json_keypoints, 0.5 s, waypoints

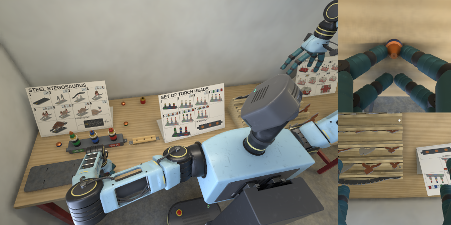R 327 -341 532, 0 0 -100, 0 100 0, 112, tips 19 -66 131, 19 66 131, -19 66 131, -19 -66 131. L 249 540 20, 1 0 -100, 1 -100 0, 12, tips 19 13 131, 19 -15 131, -19 -9 129, -19 7 129. Base. Camera -181 344 922, 66 -17 -74, -20 -98 5
{"right": {"points": [327.7, -341.1, 652.2, 327.5, -406.9, 532.2, 327.4, -275.2, 532.2], "thumb": [18.6, -65.8, 131.2], "index": [18.6, 65.7, 131.2], "middle": [-18.6, 65.7, 131.2], "ring": [-18.6, -65.7, 131.2]}, "left": {"points": [247.8, 539.9, 139.6, 248.9, 523.9, 19.6, 248.5, 556.0, 19.6], "thumb": [18.6, 13.2, 130.8], "index": [18.6, -15.0, 131.0], "middle": [-18.6, -9.2, 129.1], "ring": [-18.6, 7.4, 128.6]}, "base": [0.0, 0.0, 0.000]}

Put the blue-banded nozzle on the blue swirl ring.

{"right": {"points": [327.9, -340.8, 652.2, 327.7, -406.7, 532.3, 327.6, -275.0, 532.2]}, "left": {"points": [250.3, 540.8, 176.9, 251.3, 530.8, 56.9, 251.0, 550.8, 56.9], "thumb": [18.6, 7.4, 128.7], "index": [18.6, -6.6, 127.8], "middle": [-18.6, -7.5, 128.2], "ring": [-18.6, 5.5, 127.4]}}
